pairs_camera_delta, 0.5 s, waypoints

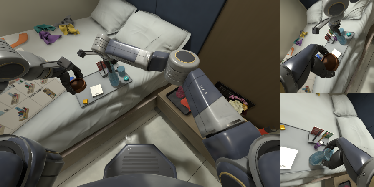R -181 -154 628, 0 58 82, -18 -80 57, 33, tips 15 22 124, 24 71 125, 6 70 125, -10 40 59, -21 40 54. L -275 -42 437, 0 58 82, 6 81 -58, 67, tips 15 -3 124, 24 -85 126, 6 -86 125, -10 -43 56, -22 -42 51. Base. Head 0 54. Camera 759, 0 -58 -82

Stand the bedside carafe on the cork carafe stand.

R: position x=+64 y=+2 z=-50 rotation rx=+0.1 ry=+0.0 rz=+0.0 grip=-15 thumb thumb_x=+3 thumb_y=+30 thumb_z=-10 index index_x=-2 index_y=-17 index_z=-5 middle middle_x=+0 middle_y=-14 middle_z=-5 ring ring_x=-1 ring_y=+1 ring_z=-3 little little_x=+0 little_y=+2 little_z=-3 | L: position x=+0 y=+0 z=+0 grip=-15 thumb thumb_x=+1 thumb_y=-18 thumb_z=+0 index index_x=-1 index_y=+9 index_z=+0 middle middle_x=+0 middle_y=+9 middle_z=-1 ring ring_x=+0 ring_y=+0 ring_z=+0 little little_x=+1 little_y=+1 little_z=+0 | base forward=+0 left=+0 turn_left=+0.0
